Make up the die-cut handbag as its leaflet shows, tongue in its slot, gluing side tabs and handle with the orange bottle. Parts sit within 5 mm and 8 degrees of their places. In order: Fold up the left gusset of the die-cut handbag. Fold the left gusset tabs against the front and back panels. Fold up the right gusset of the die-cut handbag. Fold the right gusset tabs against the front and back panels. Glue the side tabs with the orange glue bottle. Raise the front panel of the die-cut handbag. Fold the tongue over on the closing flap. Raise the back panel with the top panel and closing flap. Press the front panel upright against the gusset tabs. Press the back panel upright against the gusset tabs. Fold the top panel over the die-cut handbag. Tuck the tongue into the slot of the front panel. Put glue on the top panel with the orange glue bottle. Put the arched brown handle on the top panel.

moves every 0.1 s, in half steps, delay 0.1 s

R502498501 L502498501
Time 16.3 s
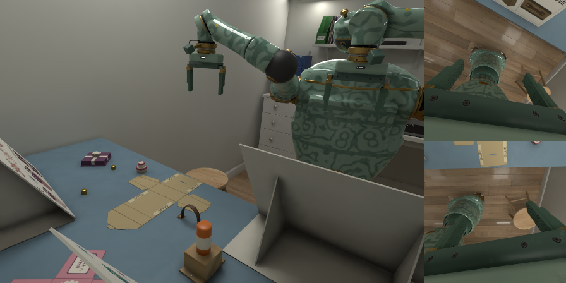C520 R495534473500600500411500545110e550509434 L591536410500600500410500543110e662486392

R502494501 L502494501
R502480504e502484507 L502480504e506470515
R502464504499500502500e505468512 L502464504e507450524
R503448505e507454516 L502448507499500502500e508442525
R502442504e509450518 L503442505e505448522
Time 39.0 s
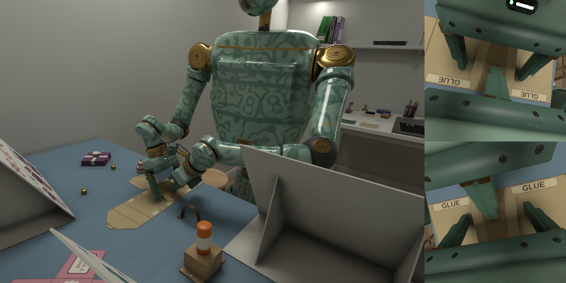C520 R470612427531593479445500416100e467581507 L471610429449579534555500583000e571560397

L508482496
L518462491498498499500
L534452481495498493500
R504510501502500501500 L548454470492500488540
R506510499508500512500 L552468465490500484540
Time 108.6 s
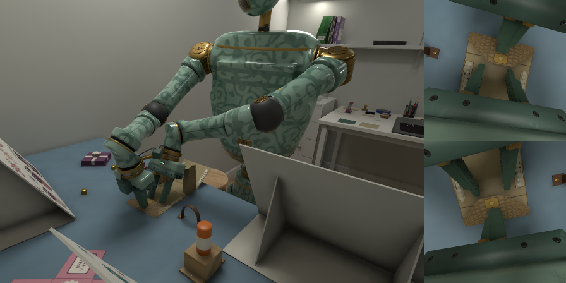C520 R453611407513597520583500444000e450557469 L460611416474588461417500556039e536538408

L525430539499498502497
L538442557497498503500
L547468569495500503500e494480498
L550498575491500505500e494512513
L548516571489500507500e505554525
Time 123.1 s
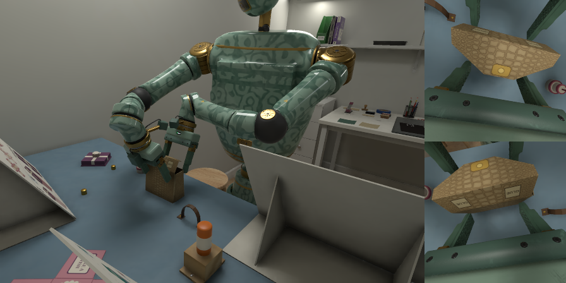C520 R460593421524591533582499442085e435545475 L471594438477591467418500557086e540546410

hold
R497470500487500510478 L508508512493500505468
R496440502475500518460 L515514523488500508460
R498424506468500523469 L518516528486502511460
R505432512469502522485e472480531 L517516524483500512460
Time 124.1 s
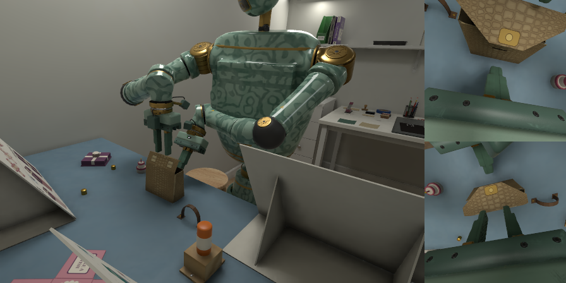C520 R464577429500600499581499442030e427542488 L475599444464579450418500558000e542553415

R501514498 L501500498
R505512507
R508510512
R510512513 L500500500
R508514512
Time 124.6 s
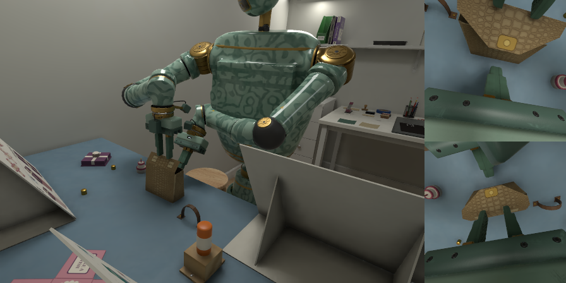C520 R465580430500600499581499442030e427544489 L475599443464579450418500558000e542553415

R507516511
R507520511
R505518507 L497502495
R505516504 L490504487e504506501
R502512501 L488502480
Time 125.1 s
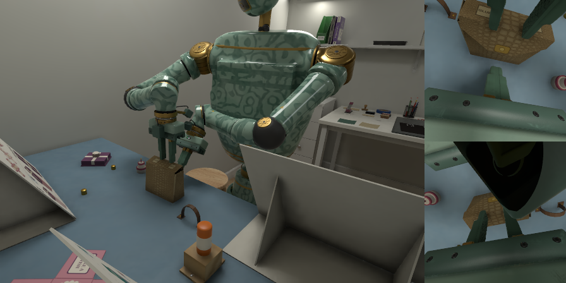C520 R467585432500600500581499442030e428547492 L474600442464579450418500558000e542553415

R502510501 L488500480
L490498487
hold
hold
hold
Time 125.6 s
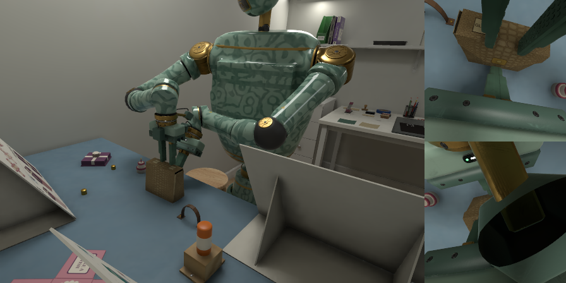C520 R467586432500600500581500442030e429548492 L472600439464579450418500558000e542552414

hold
hold
L503500500
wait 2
L502500501
hold
L500500500
L495500496
L491498492
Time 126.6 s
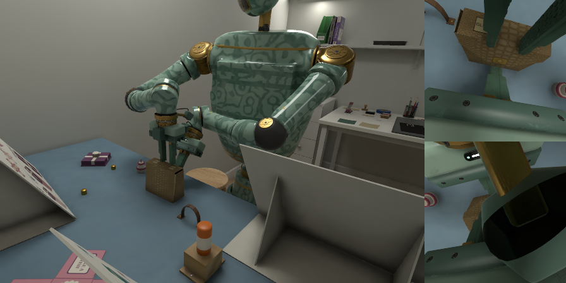C520 R467586432500600500581500442030e429548492 L472600439464579450418500558000e542553414

L491498492
L494498495
R500502500 L497500495
R500506500
L498500496
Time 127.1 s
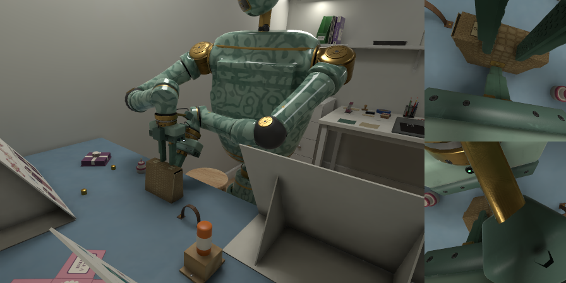C520 R467587432500600500581500442030e429548492 L470600437464579450418500558000e542552414

L497500495
L497500495
R502502501 L498500496
hold
L498498499
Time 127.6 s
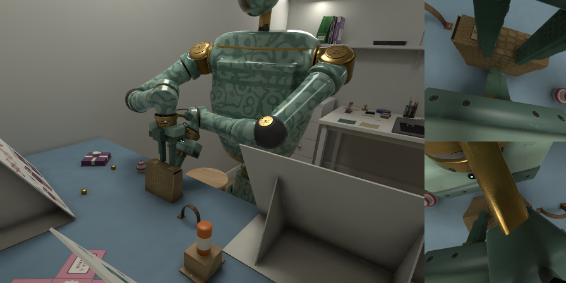C520 R467587432500600499581500442030e429549492 L470600436464579450418500558000e542551413

hold
hold
hold
R502504501
L498500499
hold
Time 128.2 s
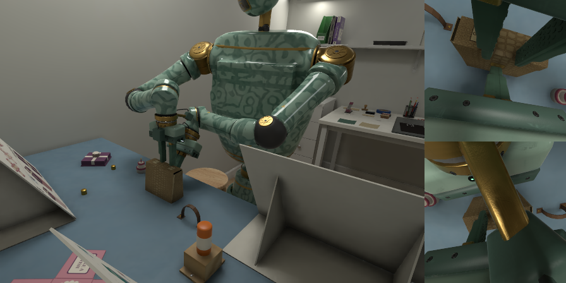C520 R467587432500600499581500442030e429549492 L469600436464579450418500558000e542551413

hold
R502500501 L513494516504504495500
R502494501 L527490530510510490500
R498478499 L536492516510520488500e517496473
R498462493500502500500 L539498490504528485510e526486452
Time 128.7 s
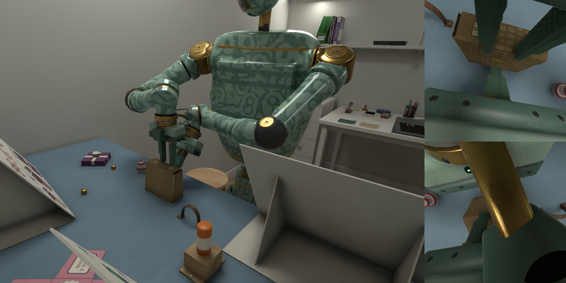C520 R467586432500600500581500442030e428547492 L473599440465583456421500562000e544552411

R505468475500514497500 L541500479503534484507
R515486460501528496503 L542502480503534484500
R520496454501536493500 L541502485501534486500
R521496455499538494503 L541502485503534484504
R520494454498538493500e518504466 L541500485501536483500
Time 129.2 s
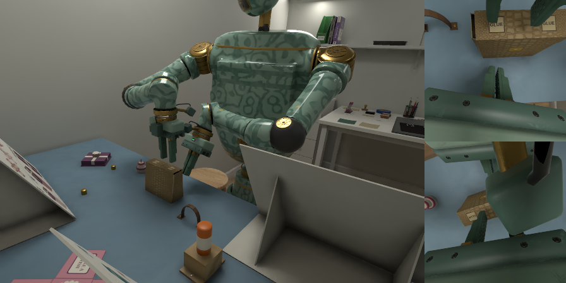C520 R469581425503600500571498429033e429544485 L482599436465588467441507580004e551549401

R520494454498538493500e519506467 L541500485500536484504
R520496454498538493500 L541502485501534486500
R520496454499538494500 L541502485503534484500
R520496454499536494500 L543502486503534484500
R520496454498536493504 L543500486503534484500
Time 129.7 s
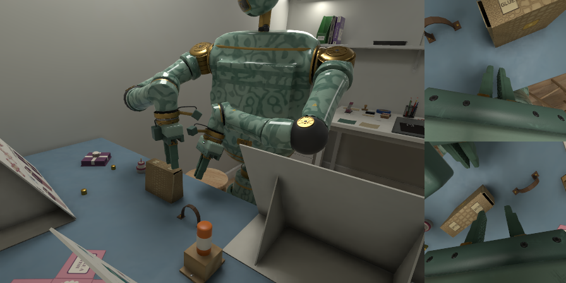C520 R474580413508600497542494410034e434544476 L493600432469593479471512595009e561545391

R521496455498538493500 L540502486501534486500
R520496454498538493500 L540502486501536486504
R520496454499536494500 L541502485501536483500
R520496454498538493500 L543500486501534483500
R521496455498538493500e527502473 L543500486501534486500
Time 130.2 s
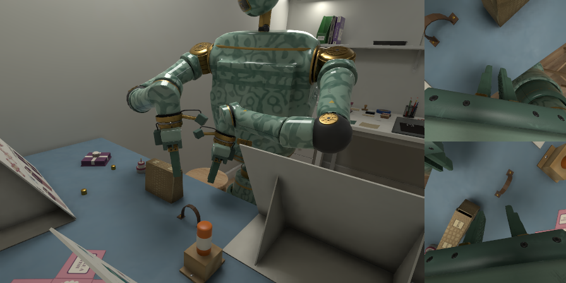C520 R479580401512599493510491401038e439543467 L503600428477597490504512599013e570541384

R520496454497538495504e530502473 L541502485501534486504
R521496452498536496500e528500472 L541502485503534484500
R520496454499536494500 L541502485501534483500
R520496454498538493500 L541502485501536483500
R518494456498538493503 L541500487501536486503
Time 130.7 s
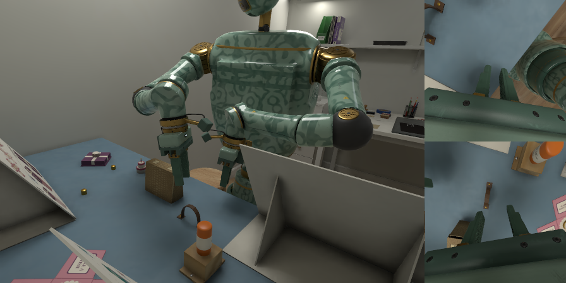C520 R485579388514598487472491404042e448542459 L515601423490599497538507592017e578536379

R521494455498538493500 L545500493501536486500
R521496455498538493500 L542500496501532486500
R520498454499538494500 L527502499500520490500
R520496454499536494500
R520496454498536493500
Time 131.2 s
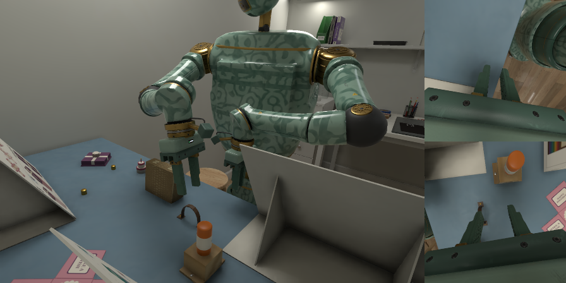C520 R490578376515597481441493419045e456539451 L524601421500600500561500580020e582535378

R520496454497538495504 L502498501
R520496454498538496500
R520496454499538494505
R520496454498538493500 L500500500
R520496454498538493500
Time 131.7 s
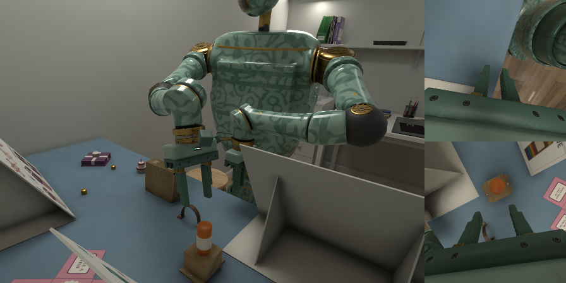C520 R495577363513596475417497444050e466535444 L524601421500600500560500580020e582534378

R520496454497536495500
R520496457498534496500
R512496473498522496500
R505496491
hold
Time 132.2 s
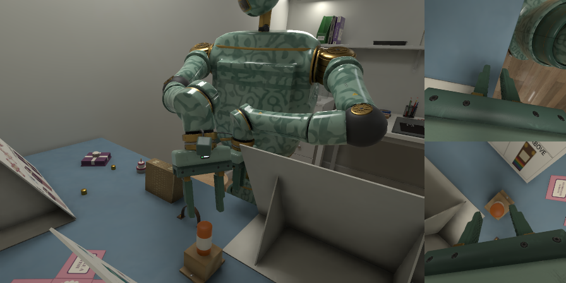C520 R499576354510595472406500467050e475530440 L524601421500600500560500580020e582534378

hold
R500534500
R498566499
R498578499
R500568500499502502492
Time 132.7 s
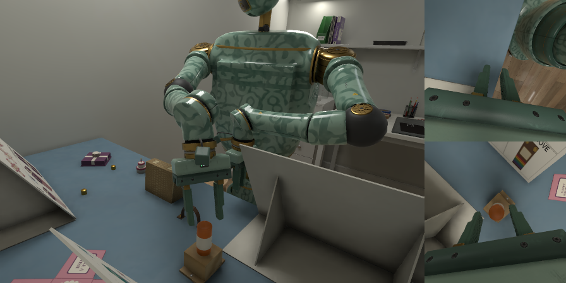C520 R499583354510595471406500467050e477532440 L524601421500600500560500580020e582534378

R502554501
R502540501500500500500
R500520500
R500506500
hold
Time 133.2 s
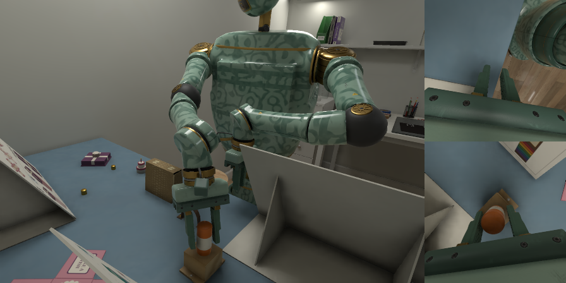C520 R499596354510595471405500468042e481536441 L524601421500600500560500580020e582534378

R499500502500500500485
hold
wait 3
R502500501500500500494
hold
hold
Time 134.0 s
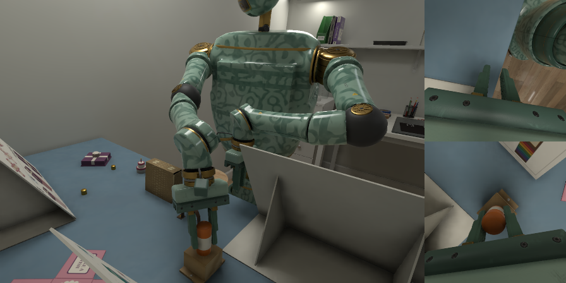C520 R499596354510595471405500468031e481536441 L524601421500600500560500580020e582534378

R499480502
R497458500
R498436499
R498430499
R500434500
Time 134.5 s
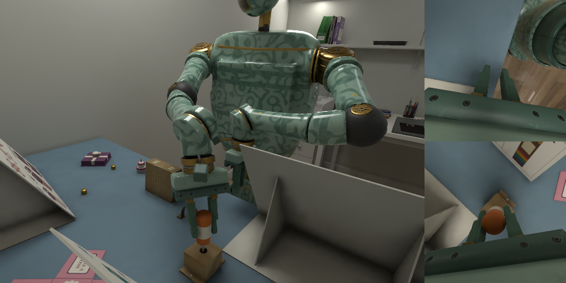C520 R498585353510595471405500468031e478533441 L524601421500600500560500580020e582534378

R498444506500502500500
R481454536500512500500
R463462570502524501500e410530540
R452466590502530501500
R451466594503530500500
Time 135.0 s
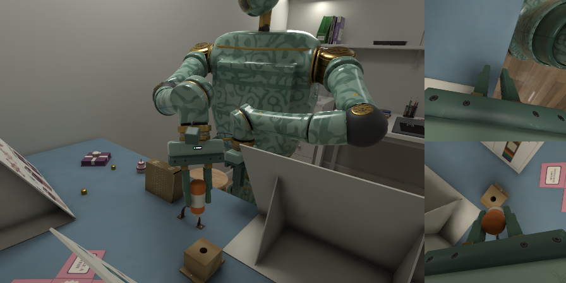C520 R493574363506595469402499479031e466535445 L524601421500600500560500580020e582534378

R453470596503532500500
R451478597503534500500
R450490599503534500500
R449496600504534498500
R449500600506534499500
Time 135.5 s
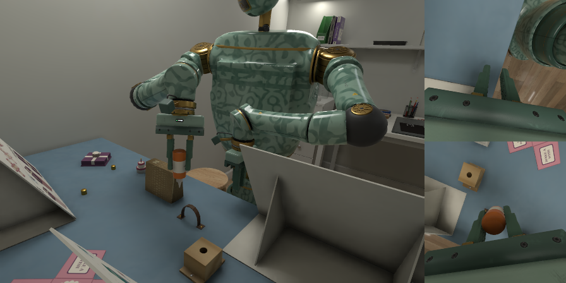C520 R481568387497595468400500508031e444538460 L524601421500600500560500580020e582534378

R448500602504536501500e437488570
R449502600503536500500e443488572
R450502602503534500500e445484577
R449502600503534500500e448476579
R449500600503536500500e454474584
